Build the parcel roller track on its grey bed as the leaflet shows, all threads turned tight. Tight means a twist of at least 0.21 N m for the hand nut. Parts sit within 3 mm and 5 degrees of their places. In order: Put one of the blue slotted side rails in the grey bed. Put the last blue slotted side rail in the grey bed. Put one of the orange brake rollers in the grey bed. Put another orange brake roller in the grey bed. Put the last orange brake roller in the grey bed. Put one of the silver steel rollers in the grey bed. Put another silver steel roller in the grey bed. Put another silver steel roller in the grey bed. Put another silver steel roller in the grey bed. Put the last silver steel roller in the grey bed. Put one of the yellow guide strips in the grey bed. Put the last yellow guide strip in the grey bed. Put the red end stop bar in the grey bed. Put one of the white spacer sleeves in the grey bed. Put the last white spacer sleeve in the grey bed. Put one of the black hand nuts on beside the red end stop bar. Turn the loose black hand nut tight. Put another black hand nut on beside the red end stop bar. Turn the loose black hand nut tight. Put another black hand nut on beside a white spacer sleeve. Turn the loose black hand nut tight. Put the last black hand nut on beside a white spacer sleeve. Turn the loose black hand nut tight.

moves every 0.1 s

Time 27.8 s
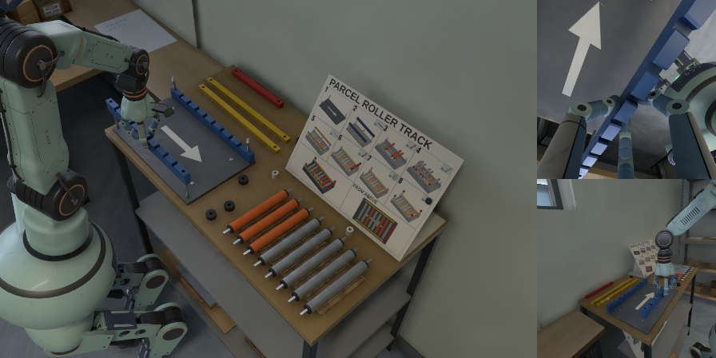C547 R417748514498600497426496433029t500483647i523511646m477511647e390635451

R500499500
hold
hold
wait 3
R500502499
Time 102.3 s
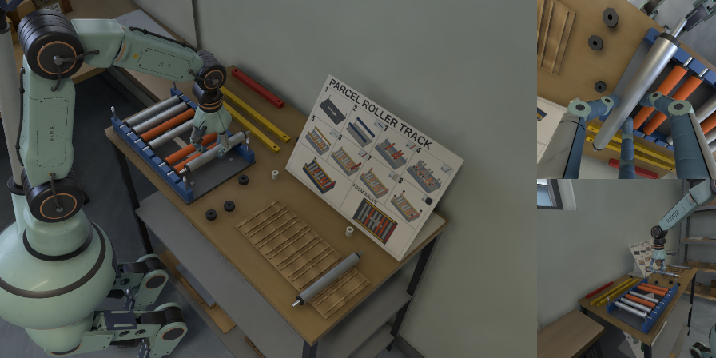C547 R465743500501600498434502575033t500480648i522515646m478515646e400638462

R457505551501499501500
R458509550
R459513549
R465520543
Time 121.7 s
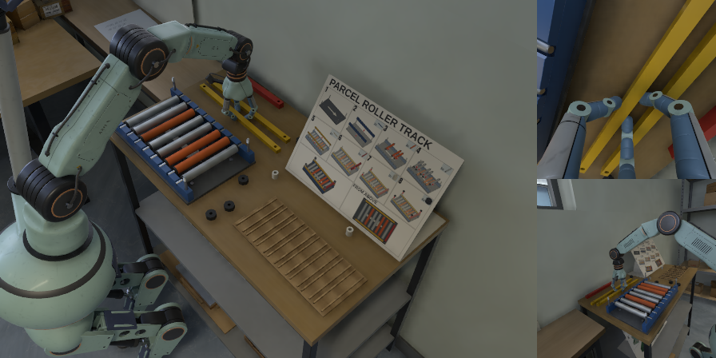C547 R479770563499600499576501565030t500485645i523515647m478514647e429671503

Rt500510497i499497499m502495499
Rt500510497i499495499m501494499
Rt500511496i498493499m500493499
Ri498491498m499492498
Ri497489498
R500500500
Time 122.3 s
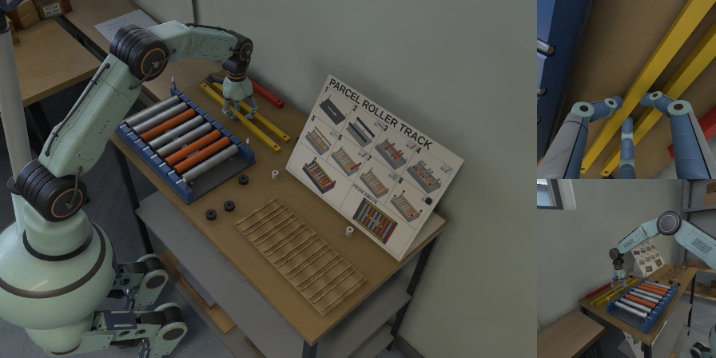C547 R479770563499600499576501565030t500486647i523515647m477514647e429671503

R500495500
R500488499
R497476498
R492465495
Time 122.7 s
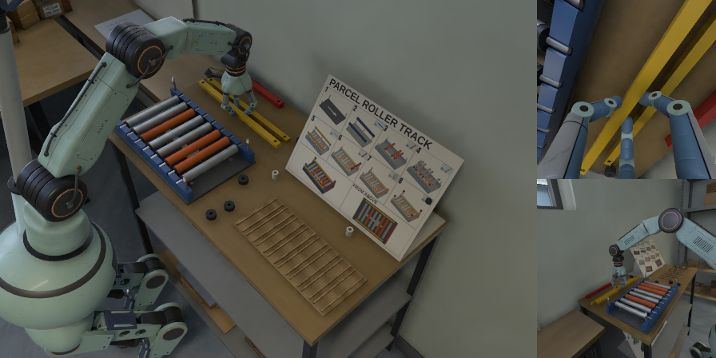C547 R478762562499600499576501565030t500485647i523514647m477514646e428668501

R482457488
R473456482
R468461479
R467471479
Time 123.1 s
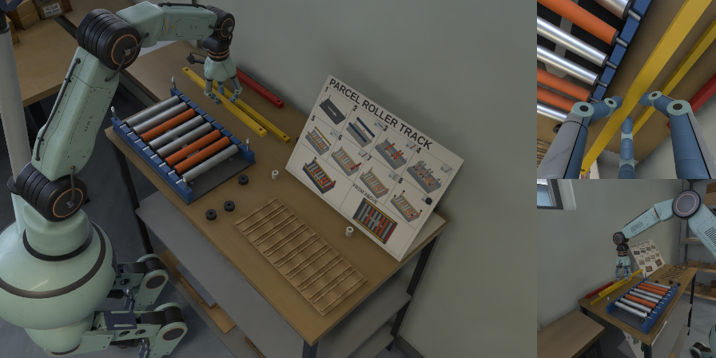C547 R467745554500600500576500565030t500485647i523514647m477514646e418655491

R472482482
R480492487
R489502494
R496507498
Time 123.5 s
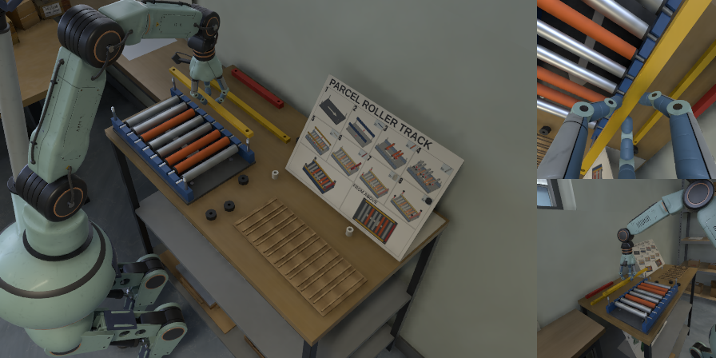C547 R459743550500600500576501565030t500485647i523514647m477514646e412648484

hold
R501502500
hold
R500500500500499500500
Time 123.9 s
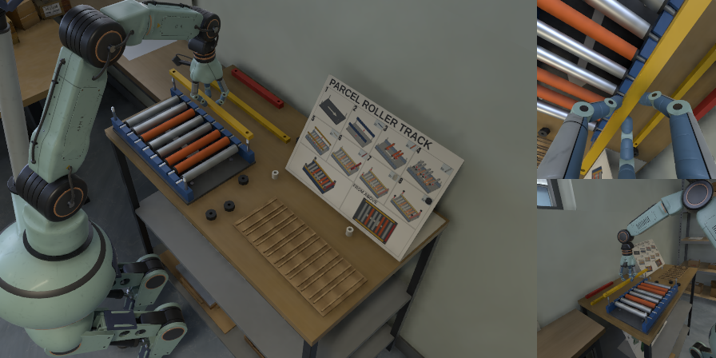C547 R459744550499600499576501565030t500485647i523514647m477514646e412649485

hold
hold
hold
R499500499499499502500
R499501499499498504500
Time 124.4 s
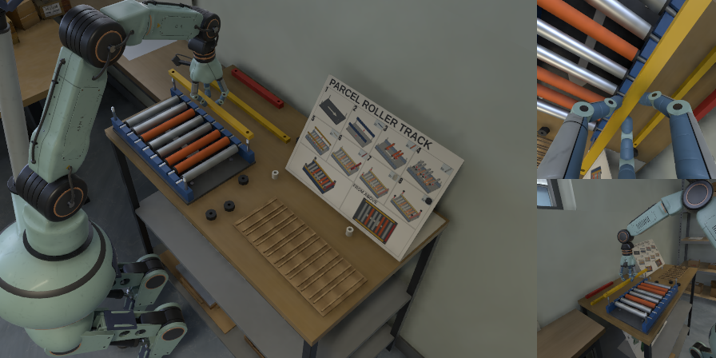C547 R459744549498600499575502566030t500485647i523514647m477514646e413649485

R499503499
R500504499
R499505500
R500505500
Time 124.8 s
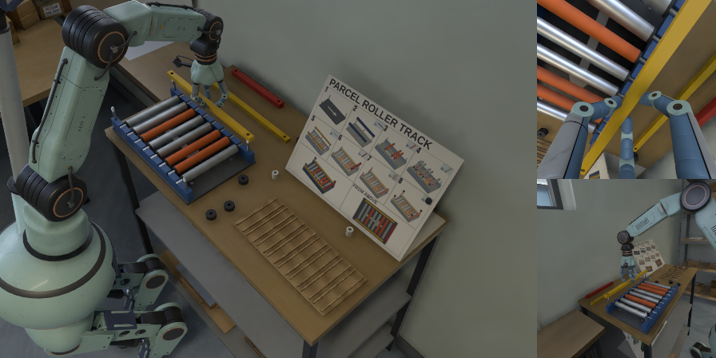C547 R459746549496600498574504567030t500485647i523514647m477514646e414649486

R500505500
R500505500
R500505500
R500505500
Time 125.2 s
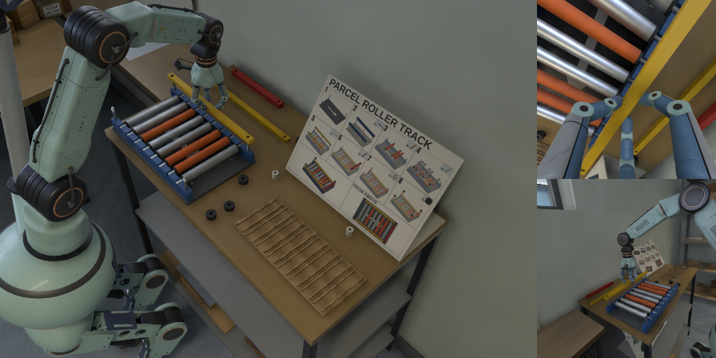C547 R459748549496600498574504567030t500485647i523514647m477514646e414650486

R500505500
R500505500
R500506500
R500505500
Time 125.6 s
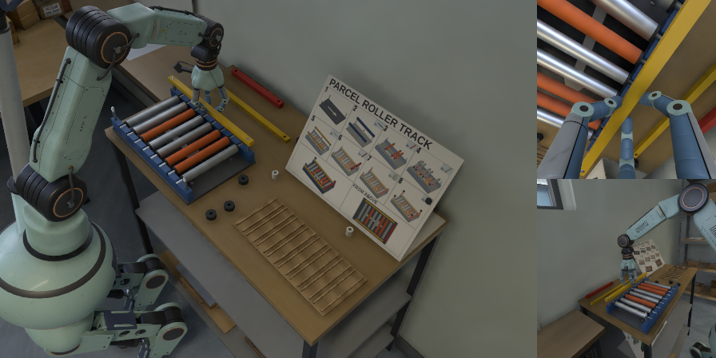C547 R459750549496600498574504567030t500485647i523514647m477514646e415651487

hold
hold
R500500500
R500500500500500501500
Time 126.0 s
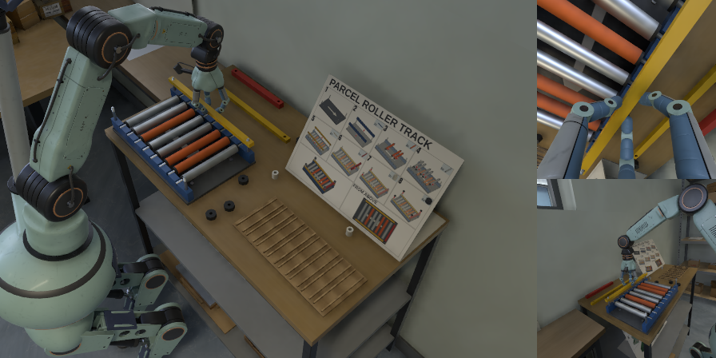C547 R459751549496600498574504567030t500485647i523514647m477514646e415651487

hold
hold
R500504500
R500509500
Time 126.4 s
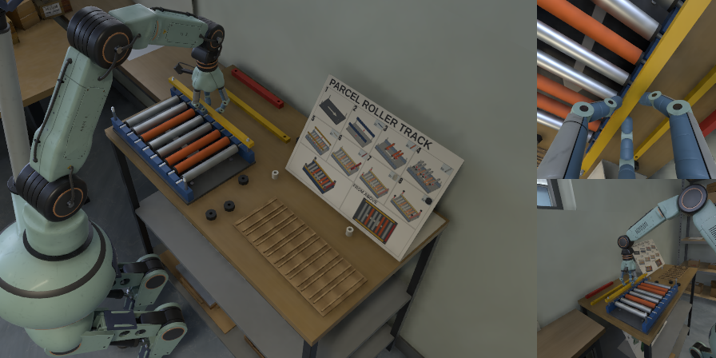C547 R459752549495600498574505567030t500485647i523514647m477514646e415651488

R500514500
R500515500
R500512500
R500506500
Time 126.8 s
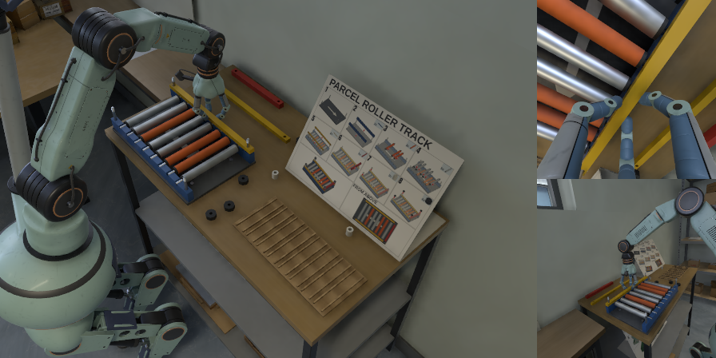C547 R459758549495600498574505567030t500485647i523514647m477514646e417653489

R500503500
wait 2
Rt500509496i500499499m500499500
Rt500503499i500499500m500499500
R501500501t500499500i501500500m499500500
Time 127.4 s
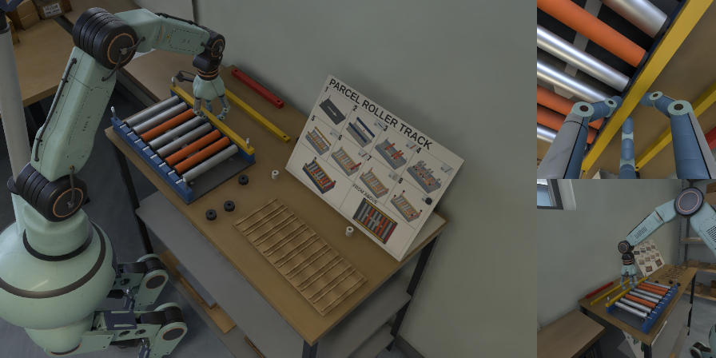C547 R459758549495600498574505567031t500485647i523516647m478515646e417653490

R502500502t500496500i503500500m497500500
Rt500495500i505501500m495502500
Rt500485499i507503500m492504500
Rt500486499i502501500m496502500
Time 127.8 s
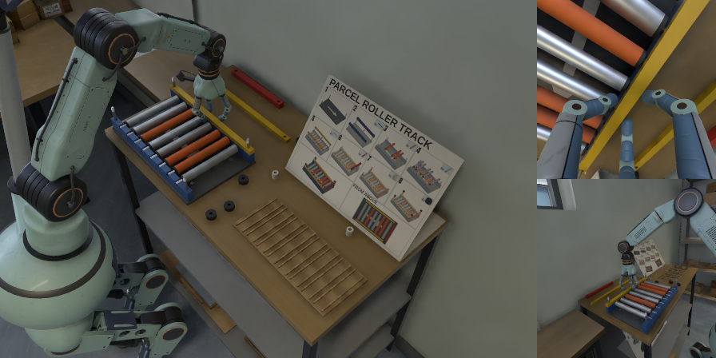C547 R459758550495600498574505567046t500473647i529517647m472517646e417653490

Rt500492499i498499499m501499500
R500499500t500499500m503497500
R500495500
R502490502i499499500
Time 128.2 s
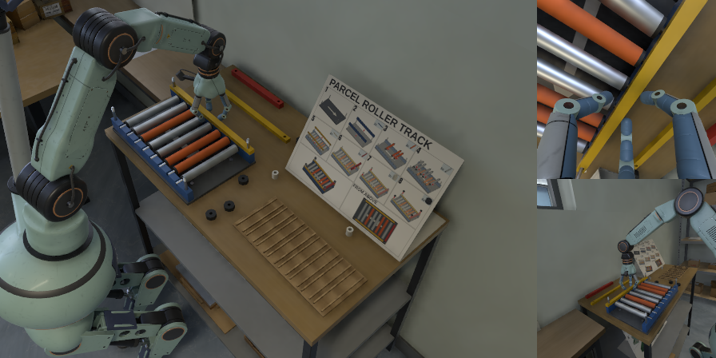C547 R459757550495600498574505567045t500469647i526516646m474515646e417653490

R509486508500500499500t500501500
R518486515
R529491525500500499500
R537499532500500498500
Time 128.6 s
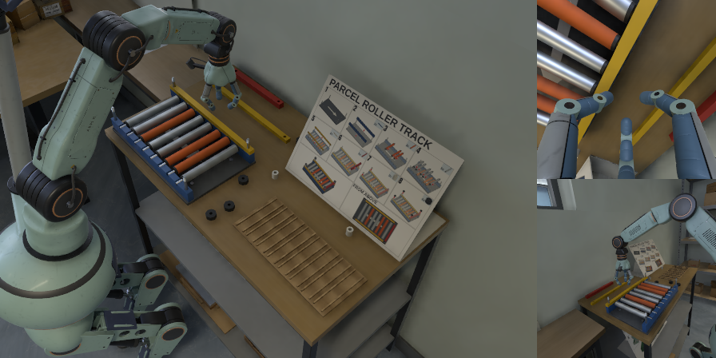C547 R469752558497600498574504567044t500470647i526515647m474515646e420657494

R539508534501500498500
R539513534501501498500
R532518528501501498500
R523520520501500498500
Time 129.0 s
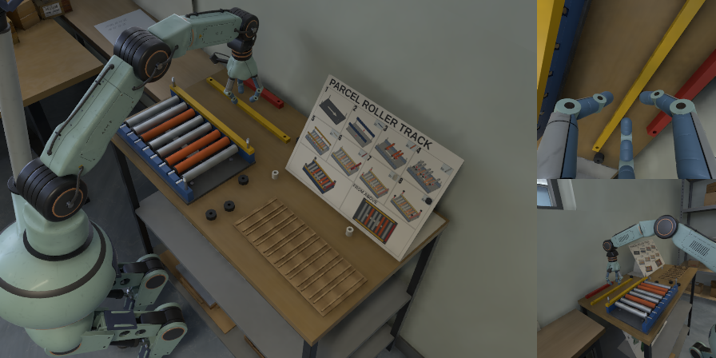C547 R484758571498600499575502566044t500470647i526515647m474515646e430674506

R512517511
R504513504
R501507501
hold
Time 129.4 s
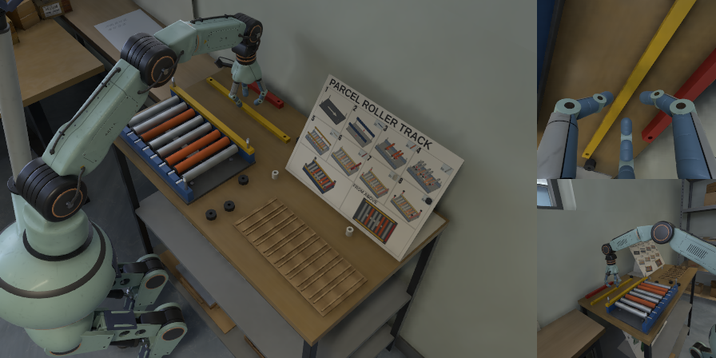C547 R486763573499600499575501566044t500470647i526515647m474515646e432680509

hold
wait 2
R500503500
R500508500
R500513500
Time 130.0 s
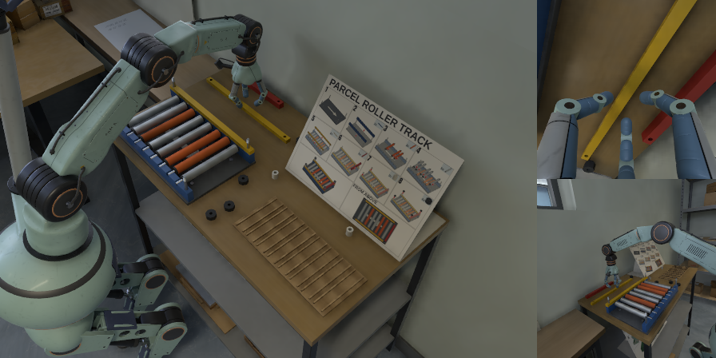C547 R486764573500600499575501566044t500470647i526515647m474515646e432680509

R500516500
R500514500
R500509499
R500505500
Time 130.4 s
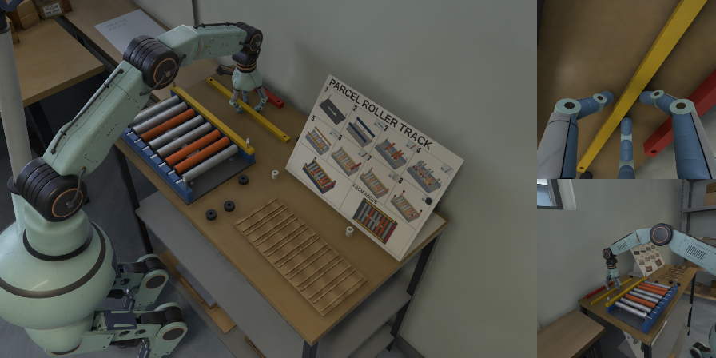C547 R486770573500600499575501566044t500470647i526515647m474515646e433682510

hold
R500501500
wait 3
R500500500m500501501
hold
hold
Rt500507501i497498500
hold
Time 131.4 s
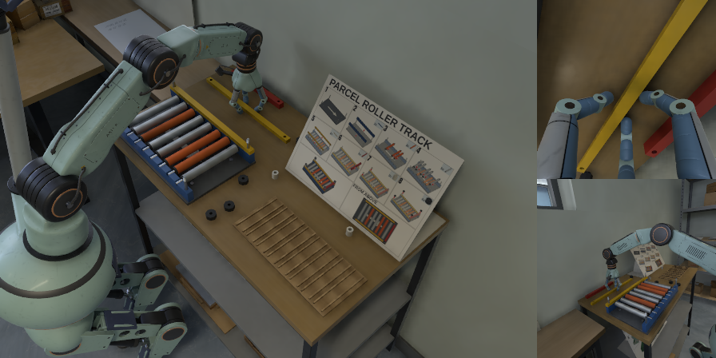C547 R486770573500600499575501566042t500472647i525515647m474515647e433682510

Rt500511498m504498500
Rt500513496m506497499
Rt500512496m506497499
Rt500511497m506497499
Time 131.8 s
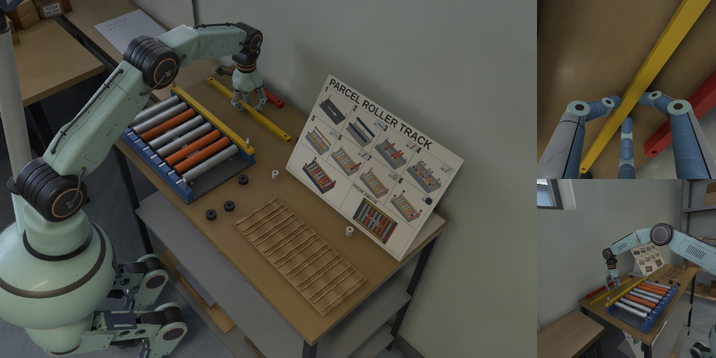C547 R486770573500600499575501566031t500484645i523514647m477514647e433682510

Rt500510497m505496499
Rt500510497i500497500m504494499
Rt500511496i499495499m503493498
Ri499493499m502491498
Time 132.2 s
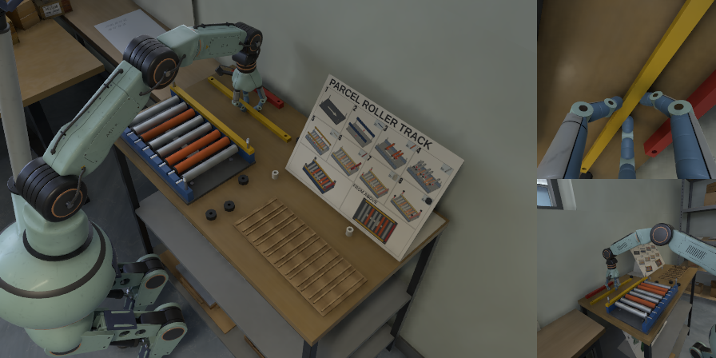C547 R486770573500600499575501566030t500486646i523515647m478515647e433682510

Ri498491498m501491497
hold
R500499500
R500493500
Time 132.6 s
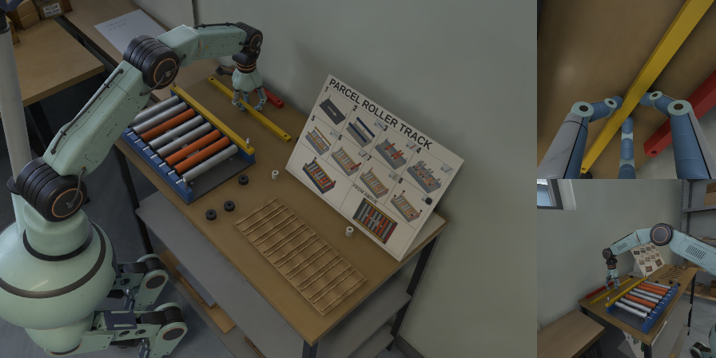C547 R486770573500600499575501566030t500485646i523515647m477514646e433682510

R499485500500499500500
R497470497500496500500
R493458494500491500500
R486452488500482500500
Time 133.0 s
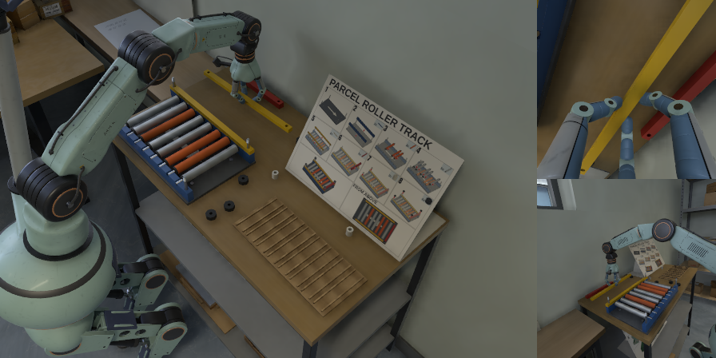C547 R485758572500600499570501571030t500485647i523514647m477514646e431676507

R480453484500474500500
R477461481500470500500
R476470480500468500500
R476478480499468501500
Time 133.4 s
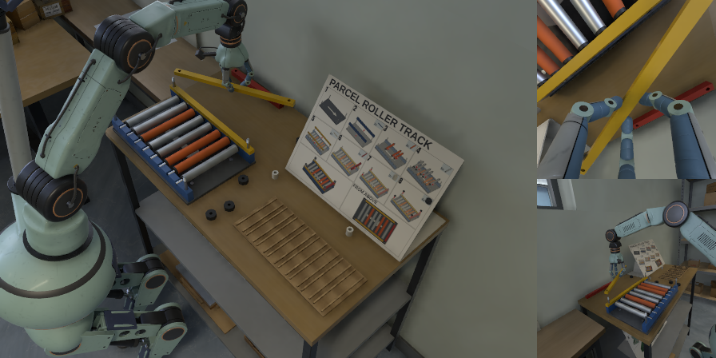C547 R475741564500600500534500594030t500485647i523514647m477514646e422661497

R476482480499468501500
R476486480499468500500
R476488480500468500500
R476490480500469501500
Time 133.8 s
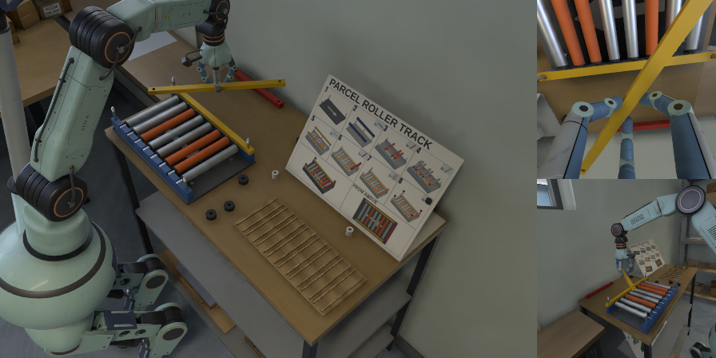C547 R465734555500600499486501599030t500485647i523514647m477514646e414651488

R476492480499469501500
R476494480499468500500
R475495479500468500500
R476496479500469501500
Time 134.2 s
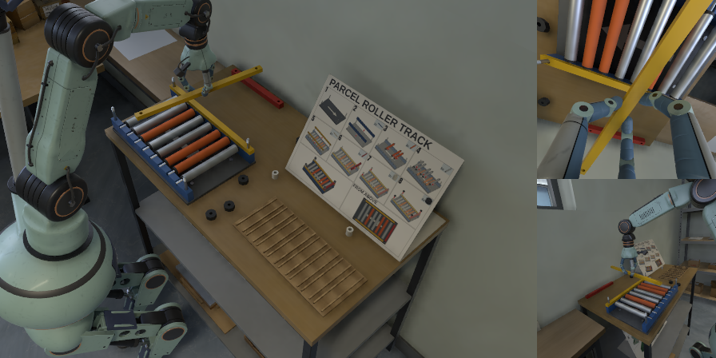C547 R454732546501600499442501582030t500485647i523514647m477514646e407644478

R476498480500469501500
R476500480500468500500
R475500480500468500500
R475501479499469500500
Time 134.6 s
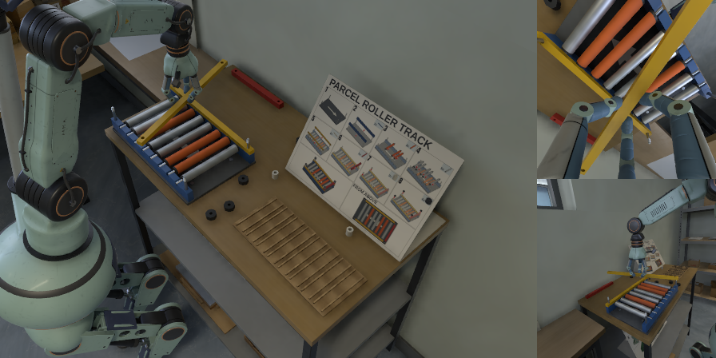C547 R443731537501600499411501545030t500485647i523514647m477514646e400639468

R476502479499469500500
R476503479500468500500
R476504479500468500500
R476506479500469500500
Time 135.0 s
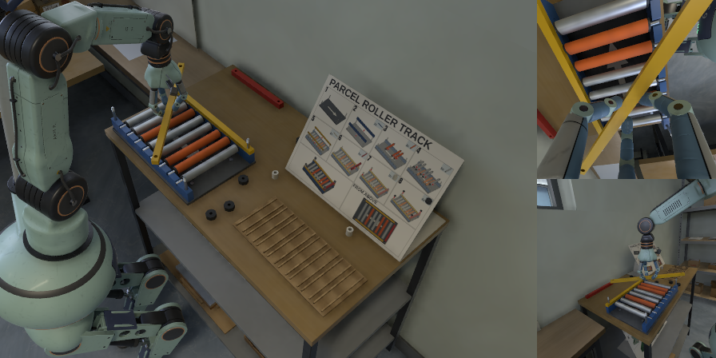C547 R433733528501600499400501499030t500485647i523514647m477514646e394636459

R475507479500469501500
R475509479500469501500
R477511479500469500500
R480513482499473500500
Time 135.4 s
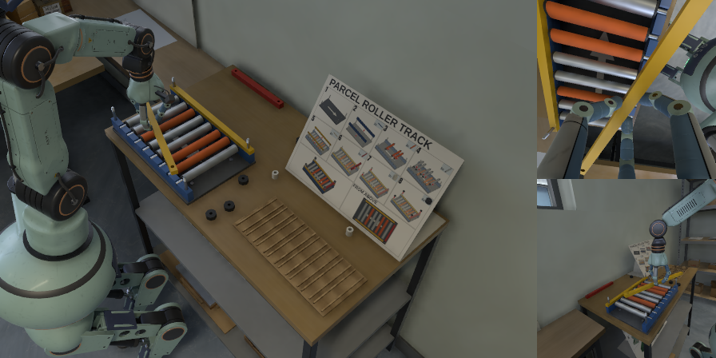C547 R422737519501600500411501454030t500485647i523514647m477514646e389635449

R484514486500479500500
R490514492500487500500
R496513496
R499508499
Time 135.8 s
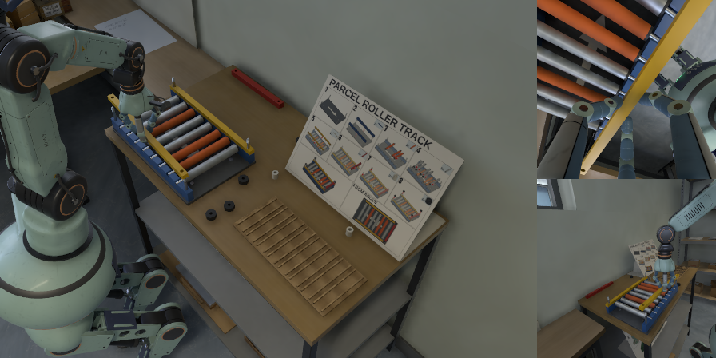C547 R417743515502600500423501436030t500485647i523514647m477514646e388635447

R500502500500500500500
hold
hold
hold
R500500499500499500500
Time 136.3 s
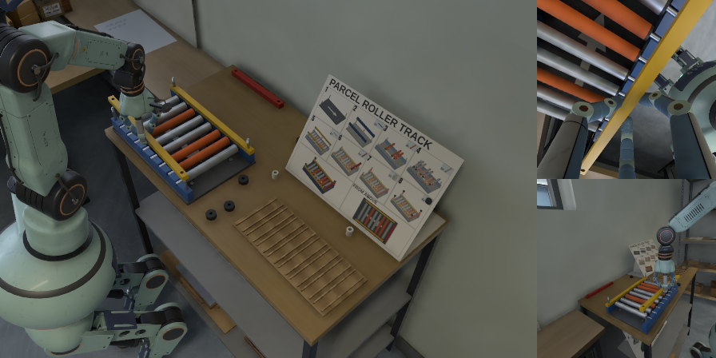C547 R417744515502600500423501436030t500485647i523514647m477514646e388635447

R498501498500497498500
R498502498501497497500
R499504499
R500505500500499500500
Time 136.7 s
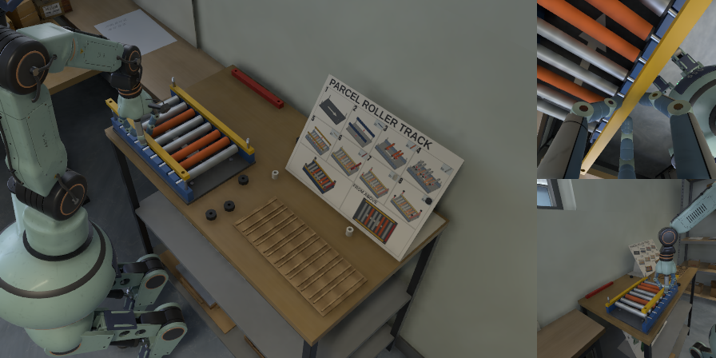C547 R417745514504600501425504434030t500485647i523514647m477514646e388635446

R500505500
R500505500
R500505500
R500505500
